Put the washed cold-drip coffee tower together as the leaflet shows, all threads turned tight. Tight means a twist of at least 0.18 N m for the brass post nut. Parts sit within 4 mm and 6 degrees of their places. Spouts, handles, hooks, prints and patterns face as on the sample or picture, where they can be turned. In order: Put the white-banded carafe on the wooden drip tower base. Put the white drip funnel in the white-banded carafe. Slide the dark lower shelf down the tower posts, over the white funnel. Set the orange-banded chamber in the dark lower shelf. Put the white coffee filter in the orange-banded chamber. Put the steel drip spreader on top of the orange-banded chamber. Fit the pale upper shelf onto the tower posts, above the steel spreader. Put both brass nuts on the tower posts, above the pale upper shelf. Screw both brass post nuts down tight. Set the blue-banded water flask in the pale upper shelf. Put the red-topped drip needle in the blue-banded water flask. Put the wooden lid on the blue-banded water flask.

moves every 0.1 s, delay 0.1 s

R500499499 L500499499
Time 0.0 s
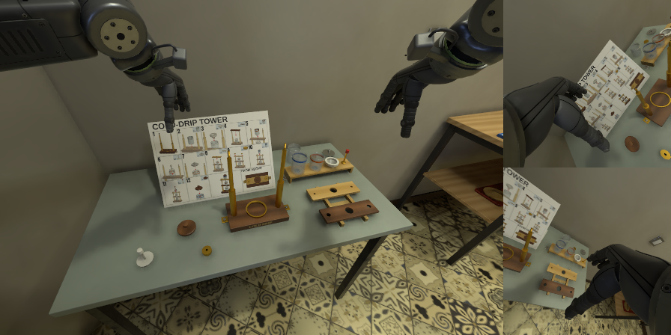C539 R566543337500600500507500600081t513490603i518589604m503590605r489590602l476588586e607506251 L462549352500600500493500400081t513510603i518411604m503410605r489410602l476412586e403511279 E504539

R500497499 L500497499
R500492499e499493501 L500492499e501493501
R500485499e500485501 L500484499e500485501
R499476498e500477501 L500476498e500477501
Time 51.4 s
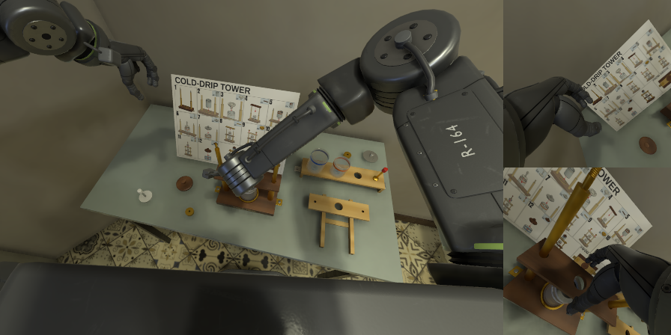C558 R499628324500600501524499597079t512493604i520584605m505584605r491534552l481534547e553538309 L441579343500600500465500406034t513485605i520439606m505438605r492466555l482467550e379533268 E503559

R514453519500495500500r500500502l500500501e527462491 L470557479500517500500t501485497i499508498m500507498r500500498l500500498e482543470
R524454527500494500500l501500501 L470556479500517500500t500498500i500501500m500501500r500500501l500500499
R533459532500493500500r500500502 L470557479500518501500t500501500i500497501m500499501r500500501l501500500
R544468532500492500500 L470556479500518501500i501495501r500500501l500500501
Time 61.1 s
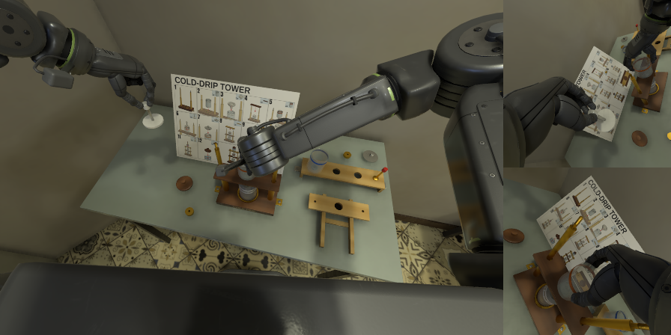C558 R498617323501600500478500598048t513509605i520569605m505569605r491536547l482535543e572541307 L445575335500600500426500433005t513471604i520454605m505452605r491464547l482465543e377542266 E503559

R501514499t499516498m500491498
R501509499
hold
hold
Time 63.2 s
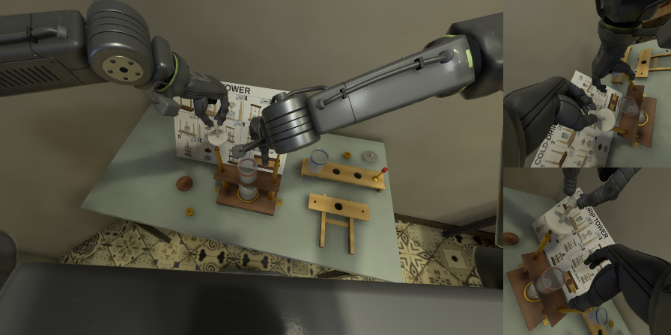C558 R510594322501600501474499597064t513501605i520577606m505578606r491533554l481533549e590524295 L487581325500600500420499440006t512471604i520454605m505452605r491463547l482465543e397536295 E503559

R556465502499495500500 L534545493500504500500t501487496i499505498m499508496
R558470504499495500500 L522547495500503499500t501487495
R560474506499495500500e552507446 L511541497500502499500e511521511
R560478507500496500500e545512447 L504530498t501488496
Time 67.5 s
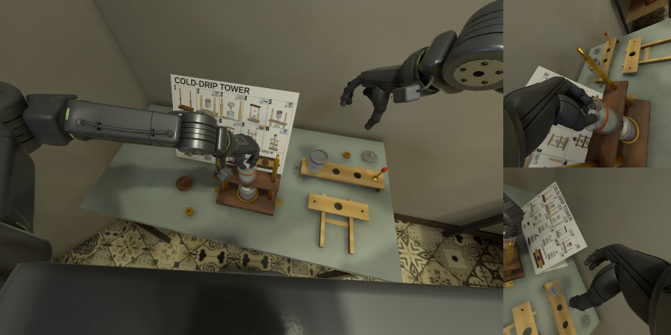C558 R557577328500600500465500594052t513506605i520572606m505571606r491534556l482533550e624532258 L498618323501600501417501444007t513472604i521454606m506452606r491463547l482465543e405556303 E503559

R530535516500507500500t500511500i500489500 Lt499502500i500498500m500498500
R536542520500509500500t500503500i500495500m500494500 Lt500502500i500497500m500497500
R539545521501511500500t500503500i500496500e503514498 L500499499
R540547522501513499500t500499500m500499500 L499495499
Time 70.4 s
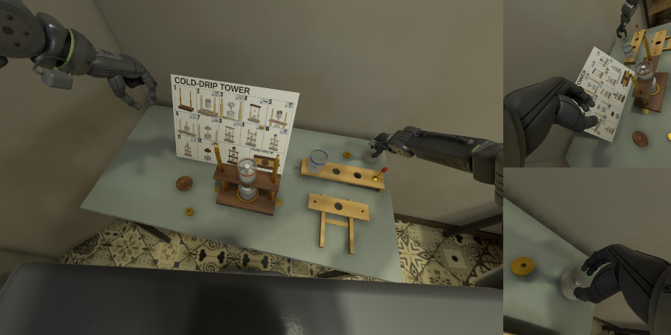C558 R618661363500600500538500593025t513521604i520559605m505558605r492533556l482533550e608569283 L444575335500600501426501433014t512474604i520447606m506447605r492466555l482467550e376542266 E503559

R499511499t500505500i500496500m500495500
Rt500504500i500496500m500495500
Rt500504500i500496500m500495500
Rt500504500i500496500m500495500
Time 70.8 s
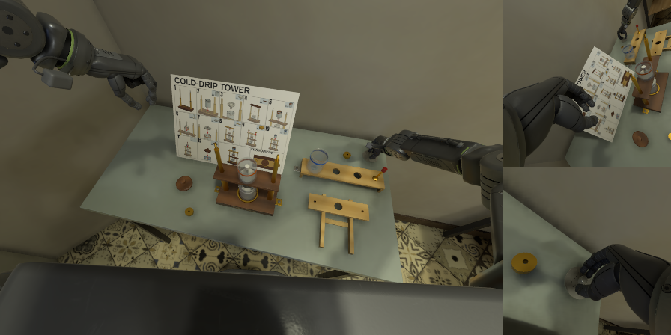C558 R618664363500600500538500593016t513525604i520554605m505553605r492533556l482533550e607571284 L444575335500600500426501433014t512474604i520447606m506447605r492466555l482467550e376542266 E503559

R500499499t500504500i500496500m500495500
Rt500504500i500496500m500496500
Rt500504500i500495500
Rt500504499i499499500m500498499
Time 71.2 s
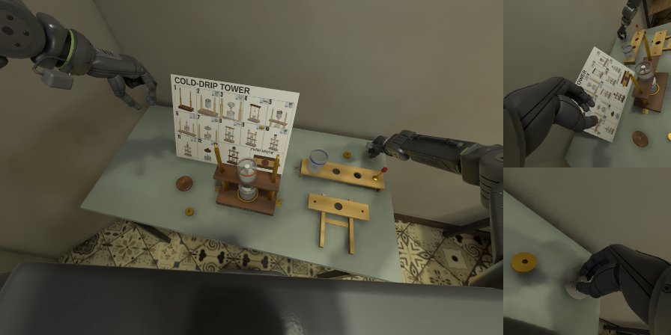C558 R618663363500600500538500593009t513528605i520549605m505549606r492533556l482533550e606571284 L444575335500600500426501433014t512474604i520447606m506447605r492466555l482467550e376542266 E503559

Rt500505498i499500499m500498498r500500498l500500498
Rt500507497i499500499m500497498
Rt500507497i500498499m500496498r500500497
Ri500497499l501500498
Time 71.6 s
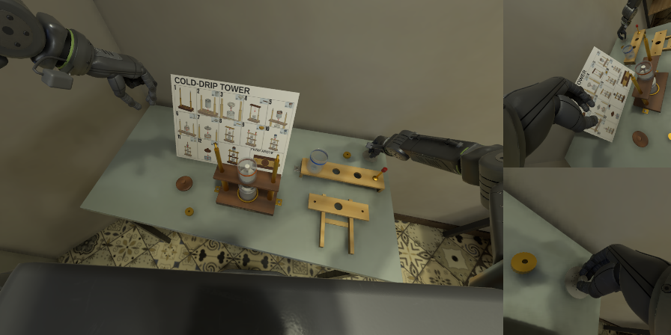C558 R618664363500600500538500593008t513530604i519550605m506550605r492533554l482533548e606571284 L444575335500600500426501433014t512474604i520447606m506447605r492466555l482467550e376542266 E503559

Rt500507498i500496499m499495498r500500498
Rr500500498l501500498
Rr500500498l500500498
Rr500500498
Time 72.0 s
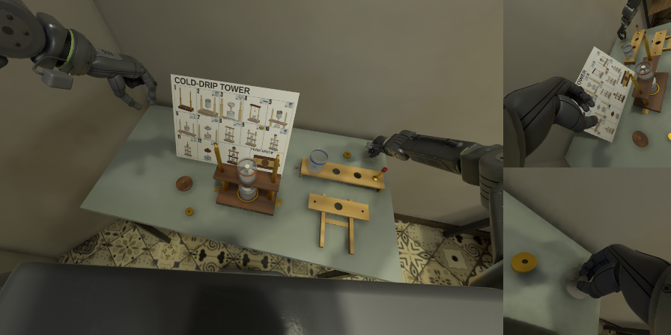C558 R618664363500600500538500593007t513530604i520549605m505549605r492533551l482533545e606571284 L444575335500600500426501433014t512474604i520447606m506447605r492466555l482467550e376542266 E503559

hold
Rr500500498l500500498
hold
R499498499
R499490498
R496481498t499507498r500501499l500501499
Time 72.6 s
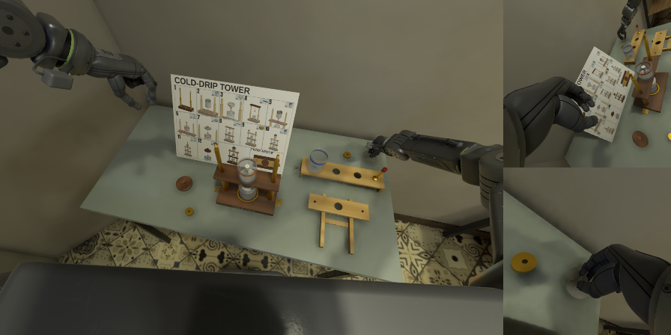C558 R618663363500600500538500593007t513530604i520549605m505549605r492533549l482533543e607571283 L444575335500600500426501433014t512474604i520447606m506447605r492466555l482467550e376542266 E503559

R487469495500499500500e515476492
R475461492500497500500
R463457489500496500500t500509497i499497499m500494498r500501499l500501500
R455458487500496500500t500510497i499496499
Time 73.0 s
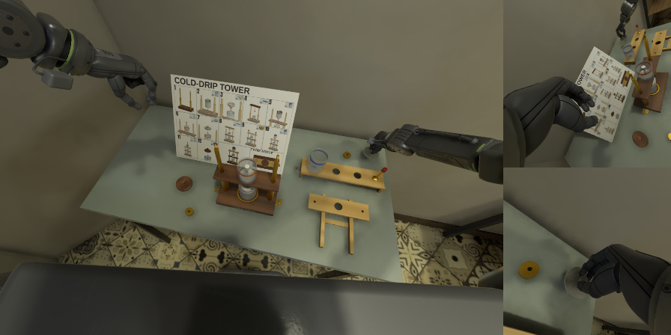C558 R613653362500600500536500593007t513530604i520549605m505549605r492534548l482534543e613562279 L444575335500600500426501433014t512474604i520447606m506447605r492466555l482467550e376542266 E503559

R450460486500495501500t500511496m500493497r500501500
R447462486500494501500r500501500e507481494
R446464485500494501500t500511496i499495498e503482499
R445465485499494500500r499501499
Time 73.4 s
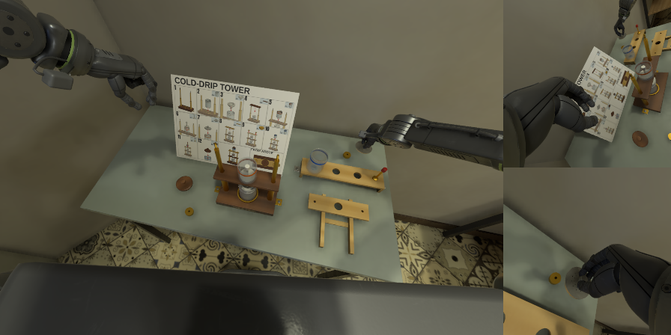C558 R596640358500600501531499595006t513530604i520549605m505549605r492535547l482535543e616556276 L444575335500600500426501433014t512474604i520447606m506447605r492466555l482467550e376542266 E503559

R445467484499494500500
R444468484499493500500
R443469483499493501500
R443470483499493501500e491489513
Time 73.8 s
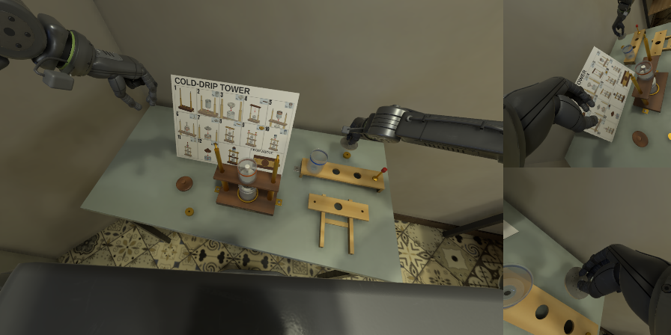C558 R577628353501600501524499597006t513530604i520549605m505549605r491536547l482535543e616552277 L444575335500600500426501433014t512474604i520447606m506447605r492466555l482467550e376542266 E503559

R443471483500492501500e489489516
R443472483500492500500e484487519
R443473482500492500500e483488520
R443474482499493500500e477488524
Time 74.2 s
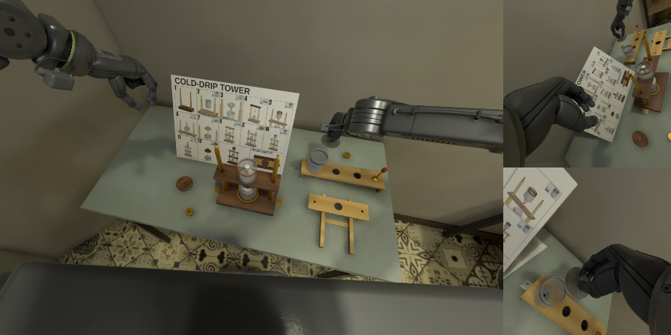C558 R557619348500600501515499599006t513530604i520549605m505549605r491536547l481535543e611548283 L444575335500600500426501433014t512474604i520447606m506447605r492466555l482467550e376542266 E503558

R442474481499493500500e476490524
R442476481500493500500e471489526
R442477480500493501500e467482526
R442478479500494501500e459469527
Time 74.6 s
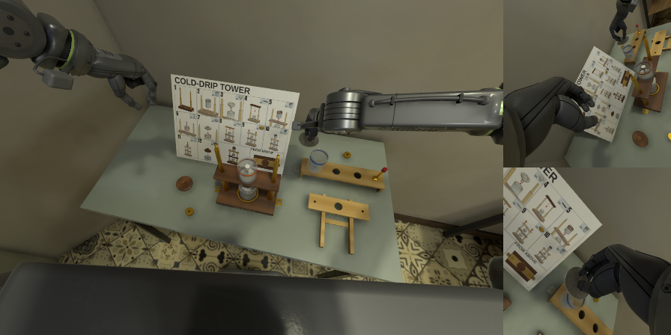C558 R537610342500600500507500600006t513530604i520549605m505549605r491536547l481535543e602543292 L444575335500600500426501433014t512474604i520447606m506447605r492466555l482467550e377542266 E503559

R442480477500494500500e453464526
R442483476500494500500e447462523
R443488473499494500500e443465519
R445493472499495500500e441470516
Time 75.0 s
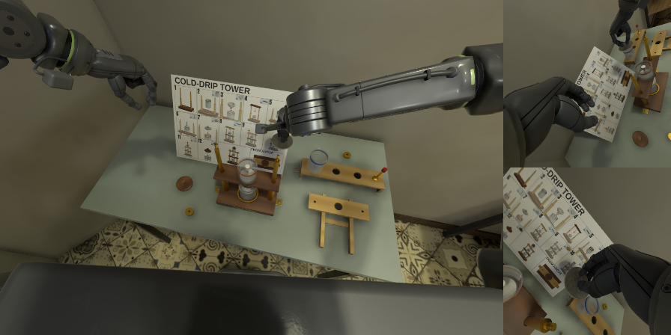C558 R517603334500600501499499600006t513530604i520549605m505549605r491536547l481535543e585530300 L444575335500600500426501433014t512474604i520447606m506447605r492466555l482467550e377542266 E503558

R451503471500496500500e441477513
R459513472500497501500e448490511
R473520479500498501500e463502509
R486520488e479510507
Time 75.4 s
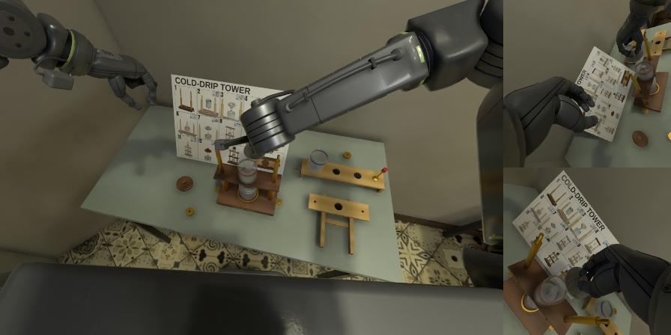C558 R500606325500600500495500600006t513530604i520549605m505549605r491536547l481535543e567525305 L444575335500600500426501433014t512474604i520447606m506447605r492466555l482467550e377542266 E503558

R496514494e491509504
R501507497500499500500t499507498i500498499m500494497
hold
hold
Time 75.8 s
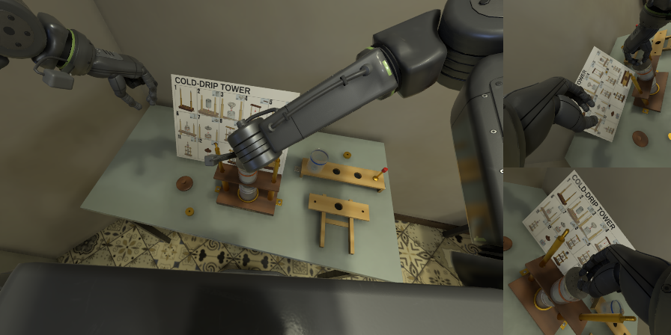C558 R498610323500600500494500600007t513530604i520549604m505549605r491536547l481535543e564527306 L445575335500600500426501433014t512474604i520447606m506447605r492466555l482467550e377542266 E503559

Ri499498500 L500499498
hold
hold
hold
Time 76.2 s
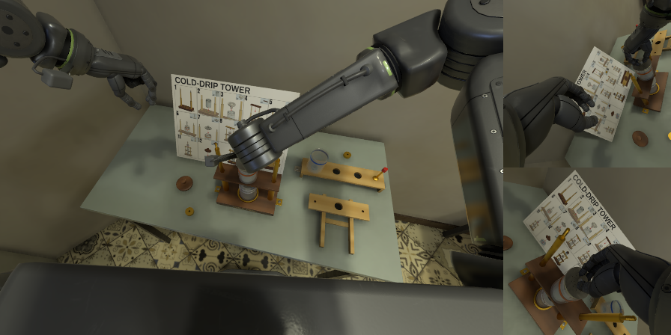C558 R498610323500600500493500600007t513530604i520549605m505549605r491536547l481535543e565527306 L444575335500600500426501433014t512474604i520447606m506447605r492466555l482467550e377542266 E503559

R502499499
R503499499
hold
hold
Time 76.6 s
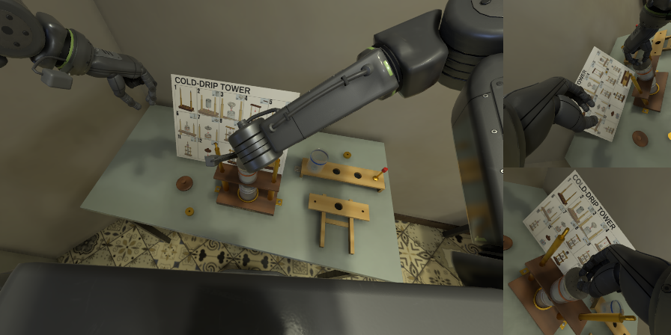C558 R498610323500600500493500600007t513530604i520549605m505549605r491536547l481535543e565527306 L444575335500600500426501433014t512474604i520447606m506447605r492466555l482467550e377542266 E503559

hold
R501501498502500502500
R501503497503500503500
R501504497503500503500
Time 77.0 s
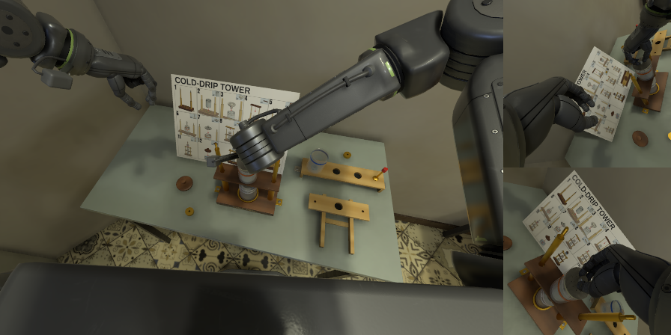C558 R498611323498600502493498600007t513530604i520549605m505549605r491536547l481535543e565528306 L444575335500600500426501433014t512474604i520447606m506447605r492466555l482467550e377542266 E503559

R501505498502500502500
R501506498
R501506499
R501504499
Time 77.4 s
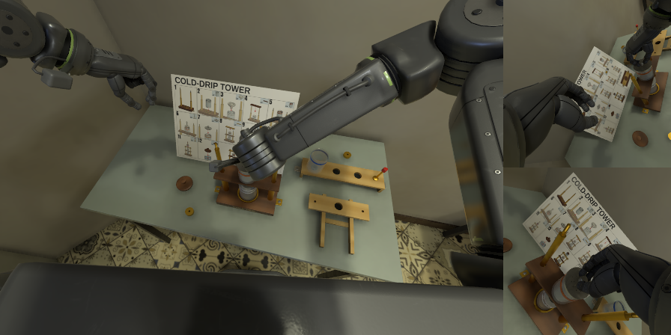C558 R498613323497600503493497600007t513530604i520549605m505549605r491536547l481535543e565530306 L444575335500600500426501433014t512474604i520447606m506447605r492466555l482467550e377542266 E503559

hold
Rt499509497i500497499
Rt499511496m500493497
Rt500512496i499496498
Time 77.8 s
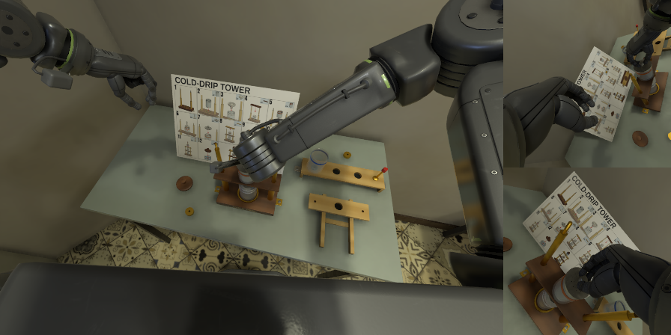C558 R498613323497600503493496600007t512530604i520549605m505549605r491536547l481535543e565530307 L444575335500600500426501433014t512474604i520447606m506447605r492466555l482467550e377542266 E503559

hold
Rt500506498i499498499m500496498
Rt500499500i500500501m499500500
Ri501501500m500501500
Rt500498500i500502500m500502500
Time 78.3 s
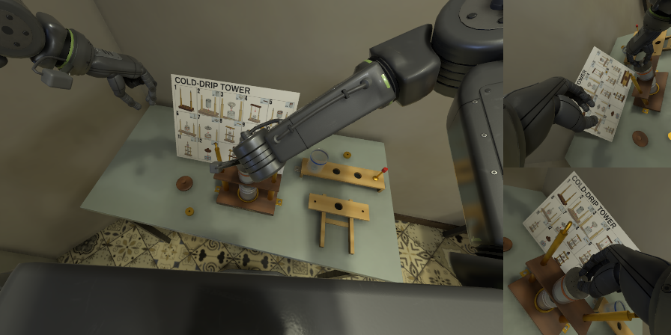C558 R498613323497600503493496600008t512529604i520549605m505549605r491536547l481535543e565530307 L444575335500600500426501433014t512474604i520447606m506447605r492466555l482467550e377542266 E503559

Rt500498500i500503500m500502500
Rt500497500i500503500m500503500
R501496499t500492500i500508500m500509500r500500502l501498502
R501490499t500487500i500513500m500514500r500499503l500499502
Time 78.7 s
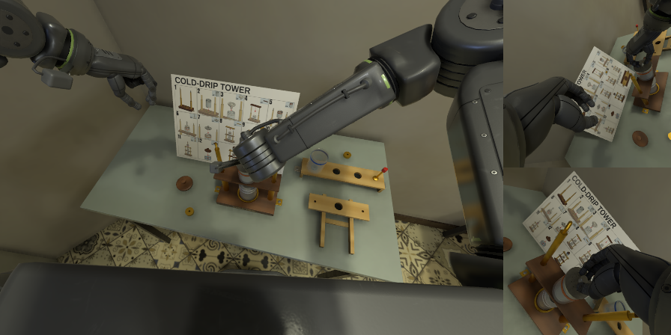C558 R498613323497600503494496600014t512526604i520552605m505552605r491536547l482535543e565530306 L444575335500600500426501433014t512474604i520447606m506447605r492466555l482467550e377542266 E503559

R502479499t500483500i500518500m500517500r500498506l500498505e504485495
R503467499500501500500t500481500i500519500m500518500l500500503e506475491
R510457502500502500500t500482500i500518500m500517500e512462484
R521451506500503500500t500487500r500500502l501500501e522455477
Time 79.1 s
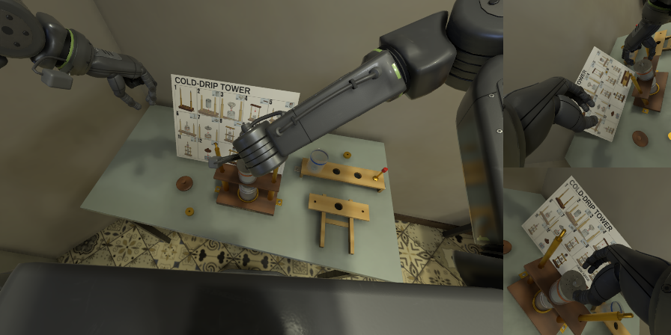C558 R499605323497600503494496600053t512507604i520573605m505572605r491534552l481533547e568523304 L444575335500600500426501433014t512474604i520447606m506447605r492466555l482467550e377542266 E503558

R536457509499503500500l500500501e535461473
R550469512499504500500r500500502e551482474
R560487512499504500500m500501500l500500501 L502499499500500501500
R564503511500505499500l501500501
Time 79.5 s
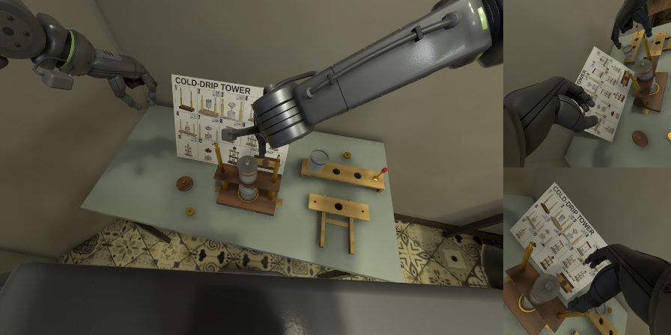C558 R512592327497600503498497600072t512497604i520581605m505581605r491534554l481533548e584514295 L444575335501600500426501433014t512474604i520447606m506447605r492466555l482467550e377542266 E503558

R563517507500505499500
R560527502499506499500
R556534497499506499500l500500501e546536481
R553539493499506499500e546544479
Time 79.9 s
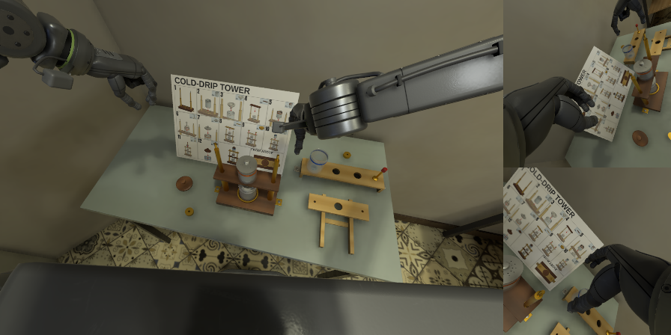C558 R533598329497600502504498600072t512497604i520581605m505581605r491534555l482533549e601522287 L444575335500600500426500433014t512474604i520447606m506447605r492466555l482467550e377542266 E503559

R550543489499506499500e542549477
R548546486499506499500e538549474
R544548483500506499500e535552470
R541550481500505499500e529552468
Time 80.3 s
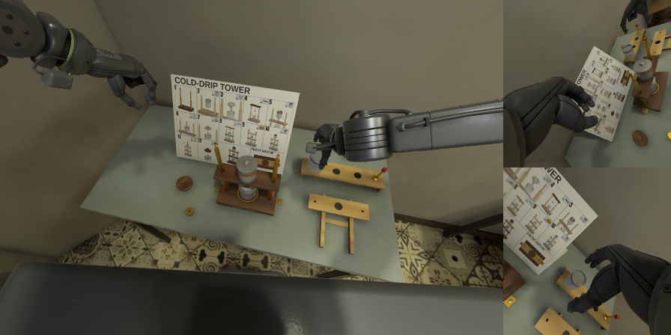C558 R550613325498600501511499599072t512497604i520581605m505581605r491534555l482533550e615540278 L444575335500600500426500433014t512474604i520447606m506447605r492466555l482467550e376542266 E503559

R538552479500505499500e524549466 Le501500502
R536553478499505499500e518542468
R533554478499505499500e514538470
R531555478500505499500
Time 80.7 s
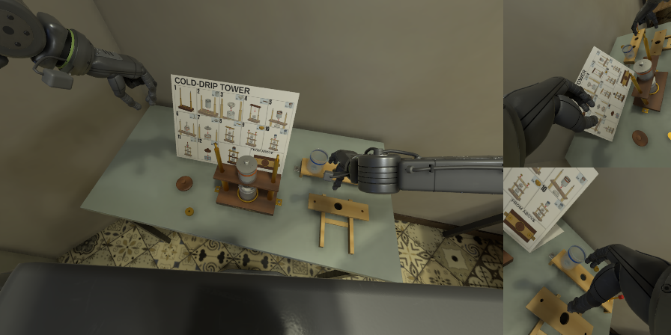C558 R563631319499600500517500599072t512497604i520581605m505581605r491534555l482533550e622556267 L444575335500600500426500433014t512474604i520447606m506447605r492466555l482467550e376542266 E503559

R527556478500504500500
R523555480500504500500
R517549484e498524493
R510539490
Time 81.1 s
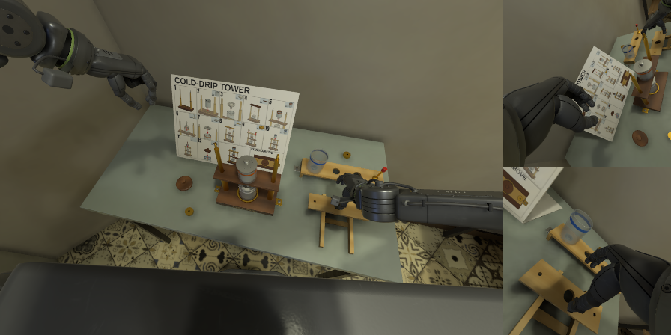C558 R572653311500600500522500597072t512497604i520581605m505581605r491534555l482533550e623564262 L444575336500600500426500433014t512474604i520447606m506447605r492466555l482467550e376542267 E503559

R504525495500501500500
R501513498
R500504499
hold
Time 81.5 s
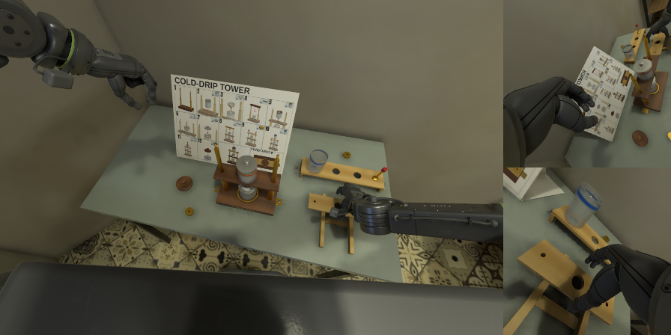C558 R573659310500600500523500597072t512497604i520581605m505581605r491534555l482533550e622568262 L444575336500600500426500433014t512474604i520447606m506447605r492466555l482467550e377542266 E503559

R500499499
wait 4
R499499500
hold
hold
hold
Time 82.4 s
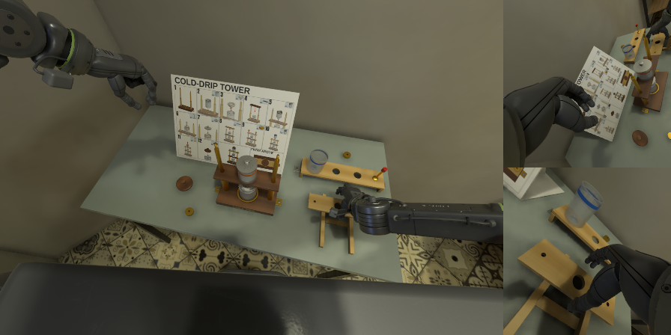C558 R573659310500600500523500597072t512497604i520581605m505581605r491534555l482533550e622568262 L444575336500600500426500433014t512474604i520447606m506447605r492466555l482467550e377542266 E503559

R500506499t500503500i500497500m500497500
R500512499t500509500i500491500m500492500
R500513499t500512500i500487500m500488500
R500511499t500512500i500488500m500488500
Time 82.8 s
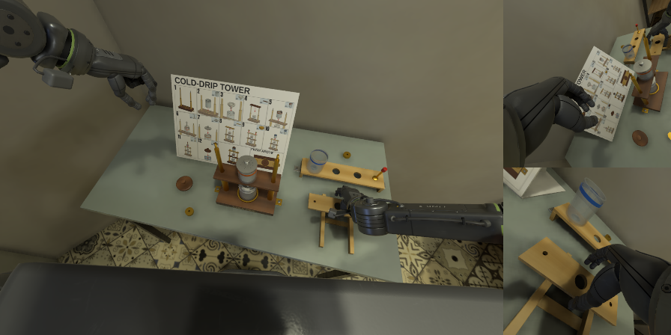C558 R573663310500600500523500597054t512506604i520572605m505572605r491534555l482533550e621570263 L444575336500600500426500433014t512474604i520447606m506447605r492466555l482467550e377542266 E503559

Rt500503500i500497500m500495500
R500503499t501507500i499498500m500499499
Rt501516499i499494500m500496499r500500498l501500498
Rt502522498i499491500m500493499
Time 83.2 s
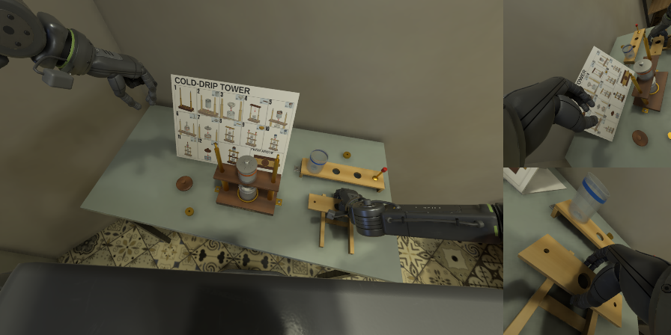C558 R573664310500600500523500597053t512507604i520571605m505572605r491534555l482533549e621571264 L444575336500600500426500433014t512474604i520447606m506447605r492466555l482467550e377542267 E503559

Rm500492499r500500497
Rt502522497i499487499m500489498l500500498
Rr500500498
Rt501522497r500500498l500500498
R500495500r500500498
R500486500
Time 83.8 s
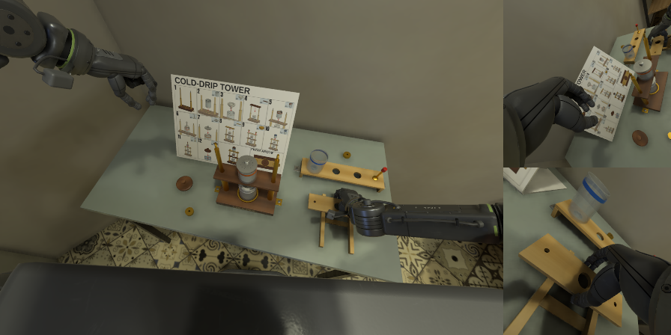C558 R573663310500600500523500597051t512507605i520571605m505571605r491533551l482534546e621571263 L444575336500600500426500433014t512474604i520447606m506447605r492466555l482467550e377542267 E503559

R496473504r500501498l500501498
R490460509e504482502
R483450514e501480508
R477444518r500501498l500501498e499478513
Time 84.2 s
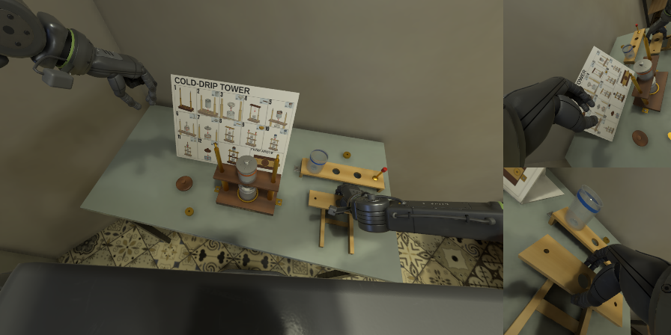C558 R571654313500600500523500597051t512507605i520571605m505571605r492534549l482534544e622565263 L444575336500600500426500433014t512474604i520447606m506447605r492466555l482467550e376542267 E503559

R473442520
R471442521
R468442520
R467443519
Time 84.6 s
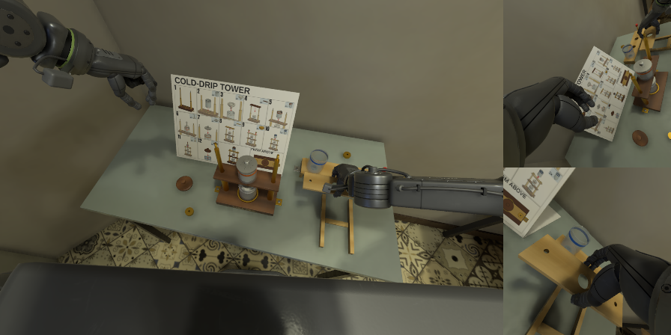C558 R562634320500600500523500597051t512507605i520571605m505571605r492535547l481535543e620559270 L444575336500600500426500433014t512474604i520447606m506447605r492466555l482467550e377542266 E503559

R464444517r500501499e479473535
R461446516e474461540 Le500500500
R458447514e468450541
R456449511e459443539
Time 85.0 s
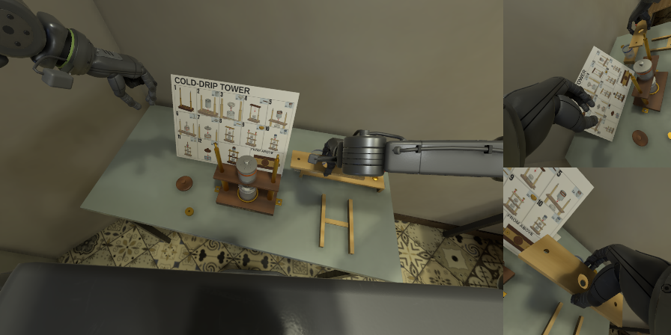C558 R549615326499600500523500597051t512507605i520571605m505571605r492536547l481535542e612547282 L444575335500600500426500433014t512474604i520447606m506447605r492466555l482467550e376541266 E503559

R453451508e454438534
R449455504e445435529
R446459500e437437523
R442464496e432438516
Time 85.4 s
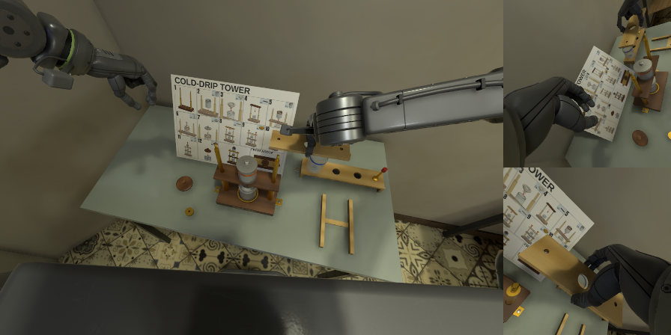C558 R530597329500600500523500597051t512507605i520571605m505571605r492536547l481535542e595525293 L444575335500600500426500433014t512474604i520447606m506447605r492466555l482467550e377541266 E503559

R440471492e426442508
R438479488e421449502
R440491485e424463500
R445504484e433485504
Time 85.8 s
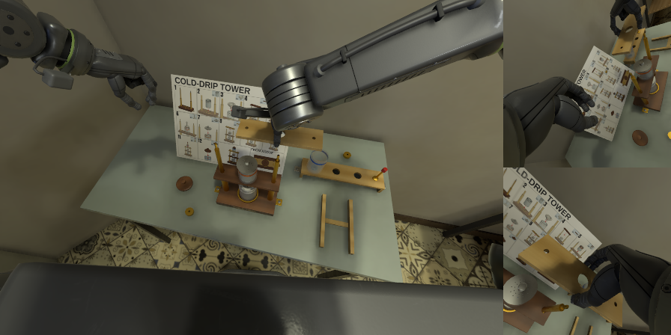C558 R512590327500600500523500597051t512507605i520571605m505571605r492536547l481535542e569507295 L444575335500600500426500433014t512474604i520447606m506447605r492466555l482467550e377541266 E503559

R459515486e450502508
R476521490
R490519495
hold
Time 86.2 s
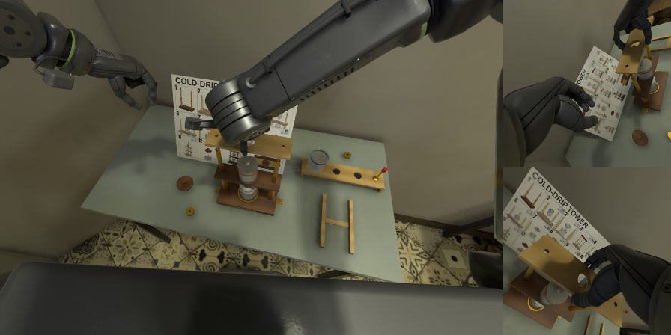C558 R498595323500600500523500597051t512507605i520571605m505571605r492536547l481535542e555509298 L445575335500600500426500433014t512474604i520447606m506447605r492466555l482467550e377541266 E503559

R500504498
hold
hold
hold
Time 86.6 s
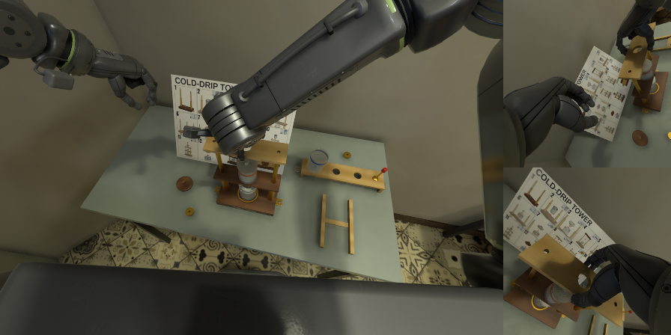C558 R497597323500600500523500597051t512507605i520571605m505571605r492536547l481535542e554509299 L444575335500600500426500433014t512474604i520447606m506447605r492466555l482467550e377542266 E503559

hold
hold
R502499499
R503499499
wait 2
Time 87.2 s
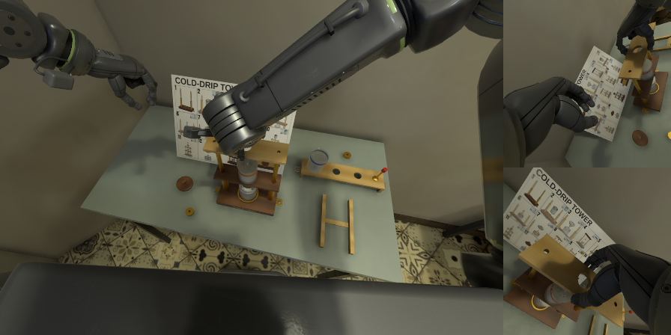C558 R498597323500600500523500597051t512507605i520571605m505571605r492536547l481535542e555509299 L444575335500600500426500433014t512474604i520447606m506447605r492466555l482467550e377541266 E503559

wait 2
R501500499
R501501499501500502500
R501503499
R502504499
